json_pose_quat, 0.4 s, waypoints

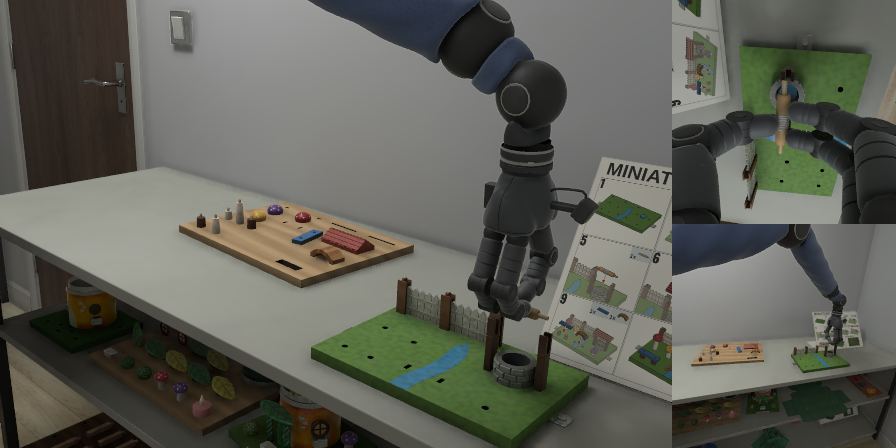R 242 -1210 115, 6 -2 -100, -97 25 -6, 6, tips 0 -17 159, 15 12 160, -15 12 160. Base. Camera -589 -1388 475, 85 44 -30, 47 -88 2
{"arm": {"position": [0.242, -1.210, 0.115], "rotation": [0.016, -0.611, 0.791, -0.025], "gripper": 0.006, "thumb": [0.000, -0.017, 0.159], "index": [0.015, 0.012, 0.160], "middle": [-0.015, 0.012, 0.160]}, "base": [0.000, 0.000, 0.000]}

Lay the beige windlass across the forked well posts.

{"arm": {"position": [0.239, -1.216, 0.110], "rotation": [0.014, -0.610, 0.792, -0.028], "gripper": 0.000, "thumb": [0.000, -0.012, 0.156], "index": [0.015, 0.009, 0.159], "middle": [-0.015, 0.009, 0.159]}}
